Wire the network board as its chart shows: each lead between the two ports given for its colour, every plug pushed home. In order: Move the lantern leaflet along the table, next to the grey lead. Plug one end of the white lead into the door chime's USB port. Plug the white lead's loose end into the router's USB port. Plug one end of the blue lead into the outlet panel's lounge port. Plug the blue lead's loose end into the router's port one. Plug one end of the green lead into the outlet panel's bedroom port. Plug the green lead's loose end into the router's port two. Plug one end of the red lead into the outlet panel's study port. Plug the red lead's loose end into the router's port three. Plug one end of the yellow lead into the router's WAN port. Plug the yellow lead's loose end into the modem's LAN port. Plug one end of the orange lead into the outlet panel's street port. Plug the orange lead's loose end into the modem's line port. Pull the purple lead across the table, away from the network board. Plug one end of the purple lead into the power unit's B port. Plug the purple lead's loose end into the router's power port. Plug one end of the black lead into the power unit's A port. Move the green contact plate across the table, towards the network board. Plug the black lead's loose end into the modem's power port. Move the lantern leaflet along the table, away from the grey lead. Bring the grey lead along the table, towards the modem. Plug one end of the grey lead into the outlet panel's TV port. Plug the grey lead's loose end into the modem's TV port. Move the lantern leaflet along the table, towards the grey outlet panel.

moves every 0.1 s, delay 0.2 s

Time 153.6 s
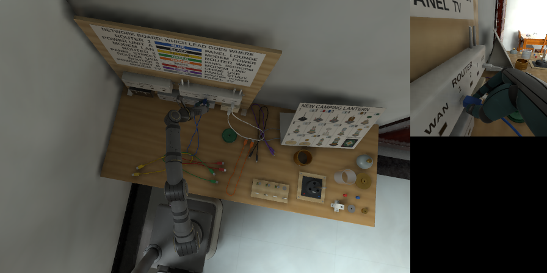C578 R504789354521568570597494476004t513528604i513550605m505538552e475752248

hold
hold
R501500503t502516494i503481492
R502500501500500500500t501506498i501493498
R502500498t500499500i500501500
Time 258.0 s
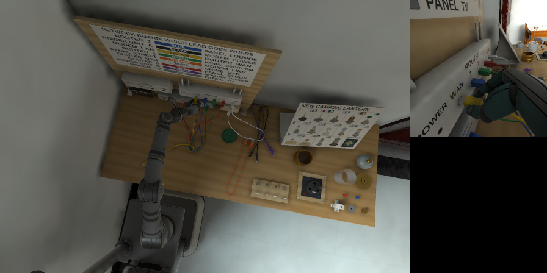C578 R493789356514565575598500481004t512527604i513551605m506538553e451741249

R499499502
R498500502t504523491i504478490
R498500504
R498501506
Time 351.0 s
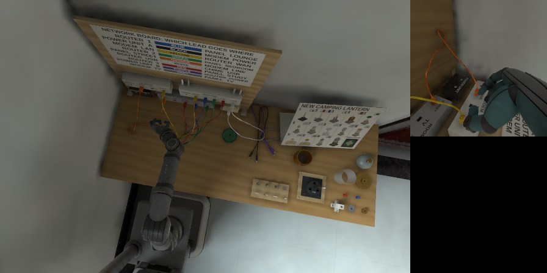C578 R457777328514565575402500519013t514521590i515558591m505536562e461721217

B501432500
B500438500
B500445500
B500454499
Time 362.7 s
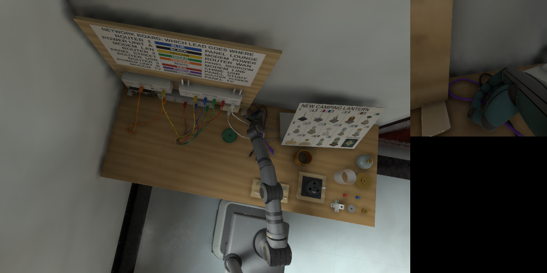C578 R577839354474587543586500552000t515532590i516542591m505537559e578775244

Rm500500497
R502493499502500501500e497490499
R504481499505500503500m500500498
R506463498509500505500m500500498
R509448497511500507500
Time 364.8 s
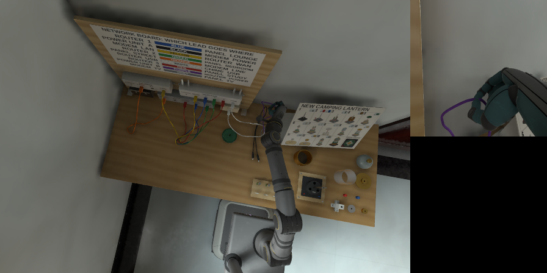C578 R583765343486573567582470549000t515532590i516542591m505538553e578731219

R494436473502500497500
R494436472
R494436472
R495436472
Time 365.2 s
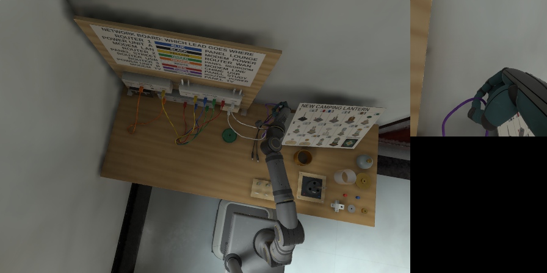C578 R582745336494569572578458547000t515532590i516542591m505538553e578725210

R494436472
R494438473t502514492
R495450478
R498469487
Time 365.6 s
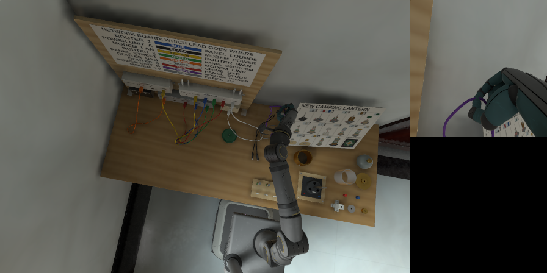C578 R580724326494569572577458547000t515533589i516541591m505538553e579722204

hold
hold
hold
hold
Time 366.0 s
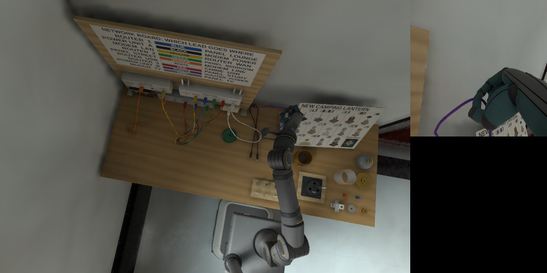C578 R578711321494569572577458547000t515534589i516541591m505538553e579722203

hold
hold
hold
R502500500
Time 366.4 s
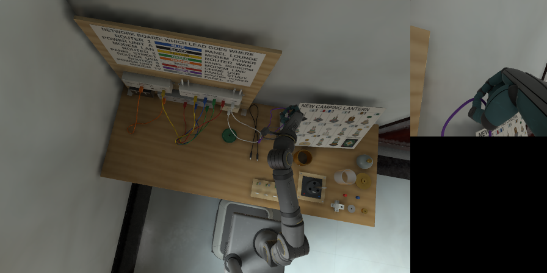C578 R578711321494569572577458547000t514534589i516541591m505538553e579722203

hold
hold
hold
hold
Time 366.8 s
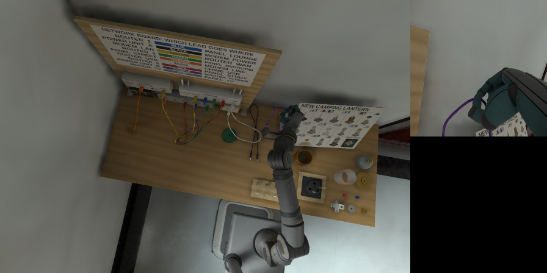C578 R579711321494569572577458547000t514534589i516541591m505538553e579722203

hold
hold
hold
hold
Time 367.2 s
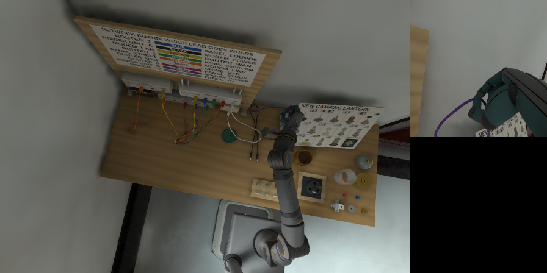C578 R579711321494569572577458547000t514534589i516541591m505538553e579722203

hold
hold
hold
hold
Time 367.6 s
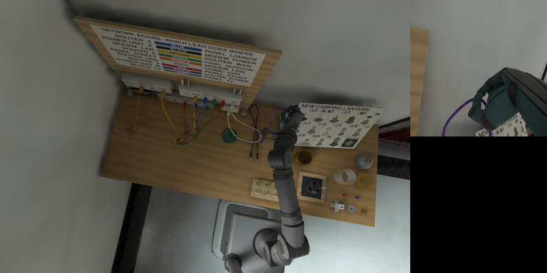C578 R579711321494569572577458547000t514534589i516541591m505538553e579722203

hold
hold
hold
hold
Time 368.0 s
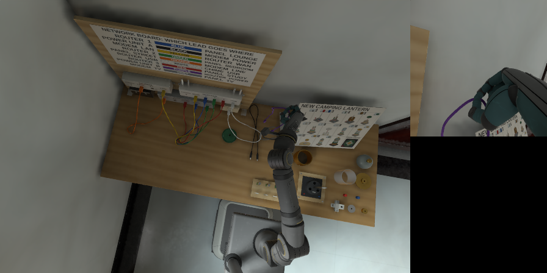C578 R579711321494569572577458547000t514534589i516541591m505538553e579722203

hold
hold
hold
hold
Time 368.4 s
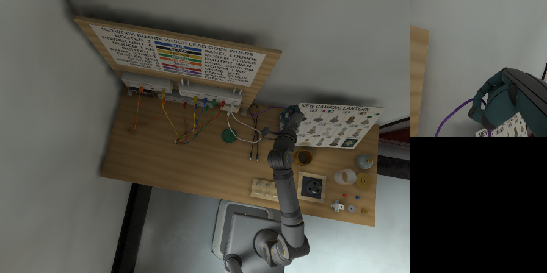C578 R579711321494569572577458547000t514534589i516541591m505538553e579722203

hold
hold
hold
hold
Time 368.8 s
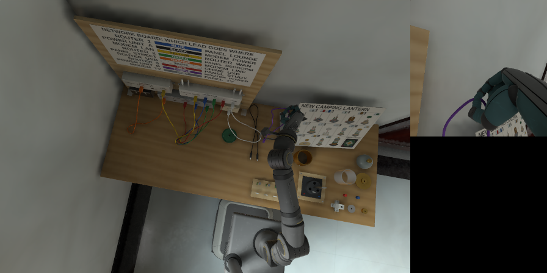C578 R579711321494569572577458547000t514534589i516541591m505538553e579722203

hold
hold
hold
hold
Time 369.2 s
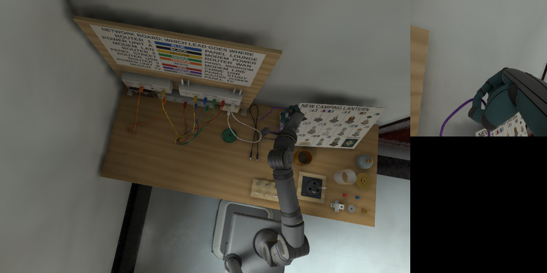C578 R579711321494569572577458547000t514534589i516541591m505538553e579722203

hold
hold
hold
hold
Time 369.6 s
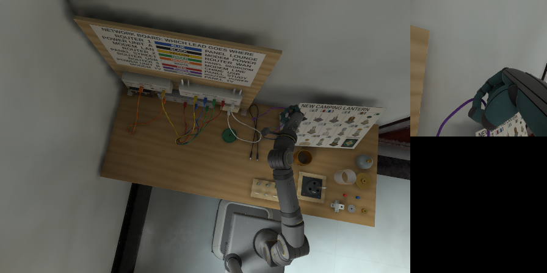C578 R579711321494569572577458547000t514534589i516541591m505538553e579722203

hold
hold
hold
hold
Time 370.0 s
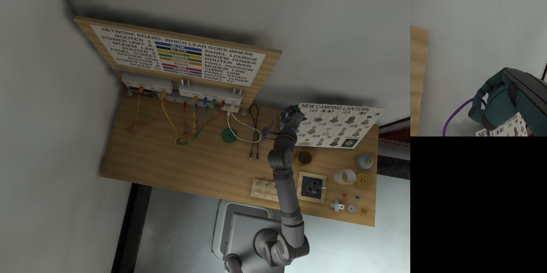C578 R579711321494569572577458547000t514534589i516541591m505538553e579722203

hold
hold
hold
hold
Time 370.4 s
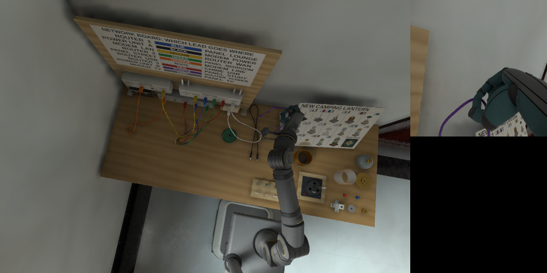C578 R579711321494569572577458547000t514534589i516541591m505538553e579722203

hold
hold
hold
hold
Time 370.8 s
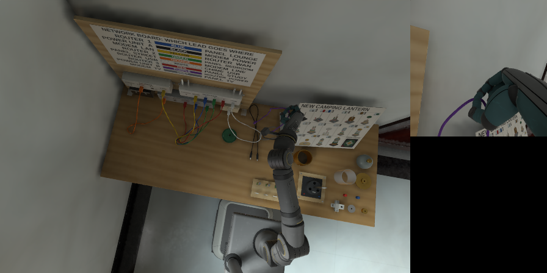C578 R579711321494569572577458547000t514534589i516541591m505538553e579722203

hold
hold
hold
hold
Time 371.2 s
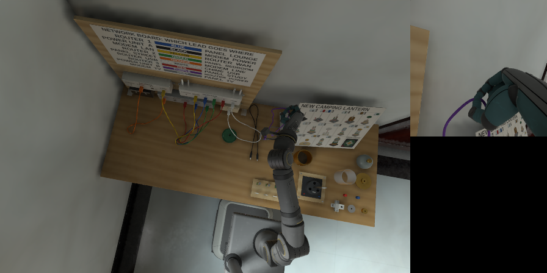C578 R579711321494569572577458547000t514534589i516541591m505538553e579722203

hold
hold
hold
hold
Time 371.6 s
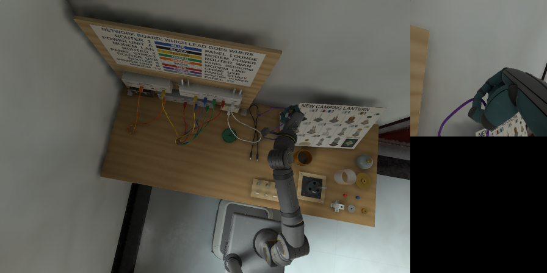C578 R579711321494569572577458547000t514534589i516541591m505538553e579722203

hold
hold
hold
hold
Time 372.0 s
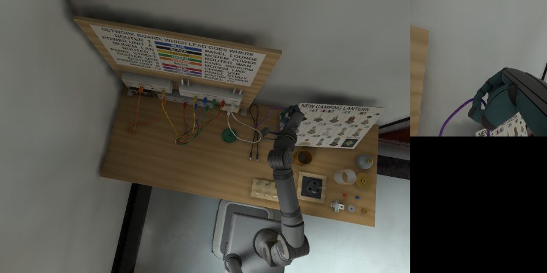C578 R579711321494569572577458547000t514534589i516541591m505538553e579722203

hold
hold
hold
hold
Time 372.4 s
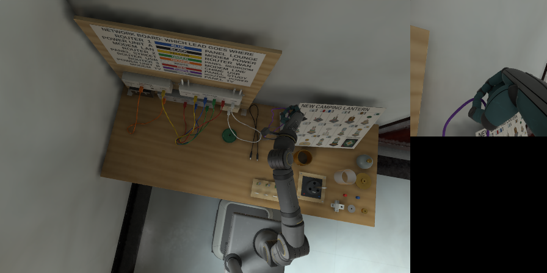C578 R579711321494569572577458547000t514534589i516541591m505538553e579722203

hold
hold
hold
R500499499
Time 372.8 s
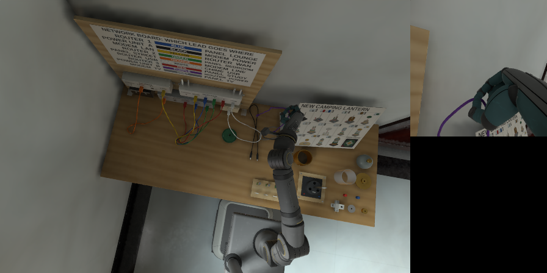C578 R579711321494569572577458547000t514534589i516541591m505538553e579722203

R495499488
R487499475
R478499458
R471499446
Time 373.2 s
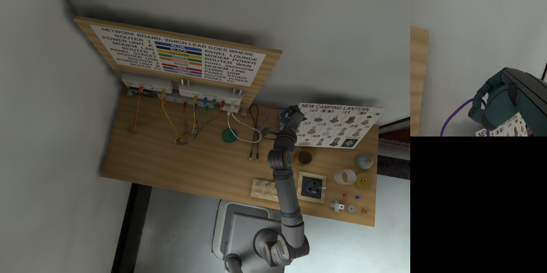C578 R578711320494569572578458547000t514534589i516541591m505538553e579721202

R467500439
R465501437
R465508439
R464517442e509501463
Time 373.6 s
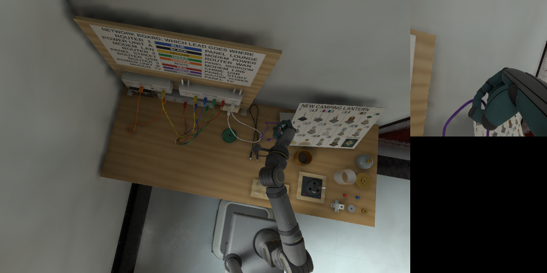C578 R569711304494569572577457547000t514534589i516541591m505538553e579718187

R463531450i503486489
R464542458
R464549464
R464553467
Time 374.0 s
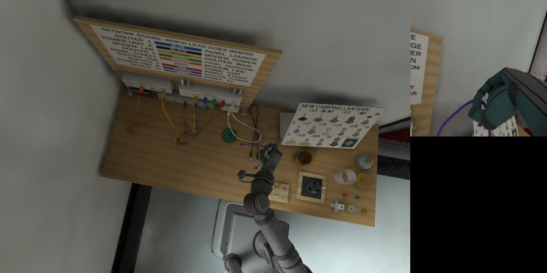C578 R557715285494569572577457547000t514534589i516541591m505538553e582718174

R462554472
R459554478
R455553488
R452552496
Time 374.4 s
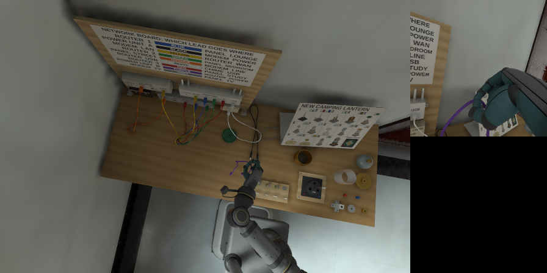C578 R545732273494569572577457547000t514534589i516541591m505538553e583718169

R450551502
R450550505498499502500
R453546505496494505500
R459541505493489509500
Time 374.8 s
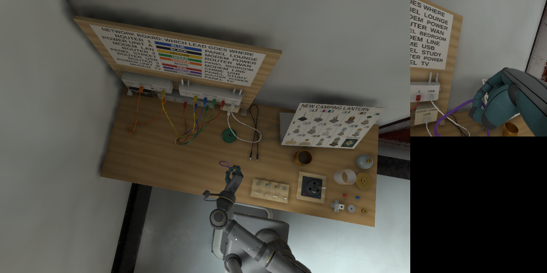C578 R529750270495569572578457547000t514534589i516541591m505538553e577718180

R468533504491484512500
R475527503489483514500
R480522503488482514500
R481520503488482514500
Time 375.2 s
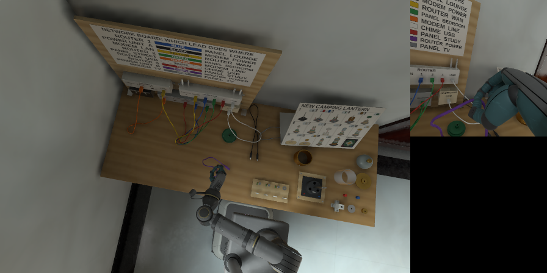C578 R514765272483572567576466556000t514534589i516541591m505538553e571719190

R478522503487482513500
R474526504487482512500
R466534505489486509500
R458542506492490506500
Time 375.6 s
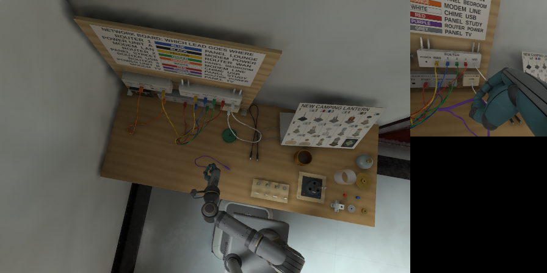C578 R505772272459576551566486574000t514534589i516541591m505538553e573719189

R452548507
R450551508
R450551508
R450551509500499501500
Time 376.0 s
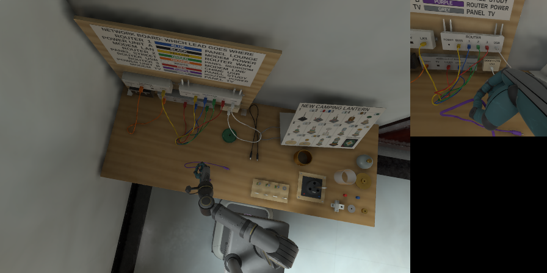C578 R492785273447577537557500582000t513534589i516541591m505538553e568722199

R451551509500498501500
R452551510501495501500
R455547510501489500500
R459542509501482500500
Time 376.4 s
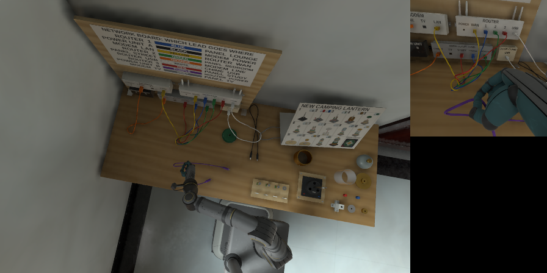C578 R475802276447577535556501583000t513534589i516541591m505538553e554734212

R465536508501477501500
R468532507501475501500
R466534508500476501500
R461539510500479501500
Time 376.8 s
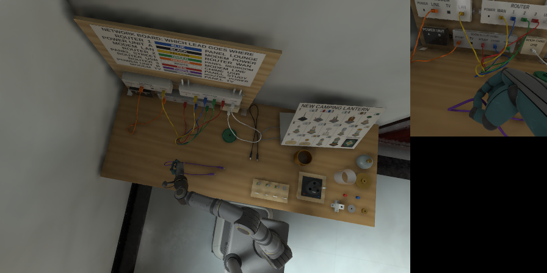C578 R460818279442577526542500591000t513534589i516541591m505538553e545747219

R457544510500485501500
R457543510
R470531507
R485516504
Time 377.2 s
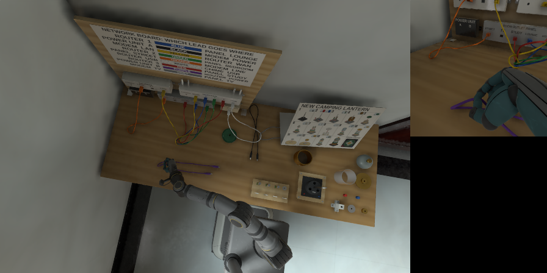C578 R447830281437577511518501598000t513534589i516541591m505538552e539761223

R496504502
hold
hold
hold
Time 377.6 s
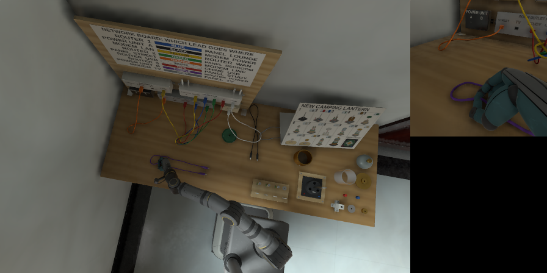C578 R440838283436577510516501599000t513534589i516541591m505538552e534774222

hold
Rt503510495i502490492m500500501
Rt501496503i499505501m500498503
Rt500479507i497525505m500500505
Rt500473506i497528505m500499505
Rt499477503i497527502m500500505
